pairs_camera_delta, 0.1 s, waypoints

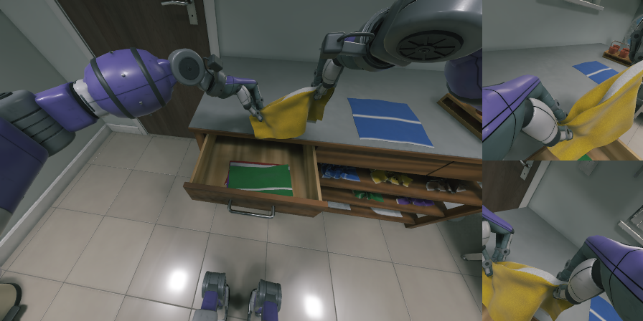R 168 -152 352, 3 39 92, 3 -92 38, 0, tips 15 39 125, 22 50 126, 6 49 126, -13 47 122. L 58 -132 460, 57 72 39, -55 69 -48, 0, tips 15 -37 125, 22 -50 126, 2 -49 125, -13 -47 121. Base. Head 8 56. Camera 1225, 0 -56 -83

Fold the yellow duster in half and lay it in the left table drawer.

R: position x=+1 y=+16 z=+10 rotation rx=-1.7 ry=+0.1 rz=+2.2 thumb thumb_x=+4 thumb_y=+35 thumb_z=-18 index index_x=-4 index_y=-21 index_z=-11 middle middle_x=-1 middle_y=-12 middle_z=-7 ring ring_x=+0 ring_y=+0 ring_z=+0 | L: position x=-20 y=+8 z=-6 rotation rx=+5.1 ry=-9.2 rz=-0.1 grip=+1 thumb thumb_x=+4 thumb_y=-35 thumb_z=-17 index index_x=-2 index_y=+21 index_z=-10 middle middle_x=+3 middle_y=+10 middle_z=-5 ring ring_x=+0 ring_y=+0 ring_z=+1 | base forward=+0 left=+0 turn_left=+0.0 | head pan=-0.1 tilt=-0.1
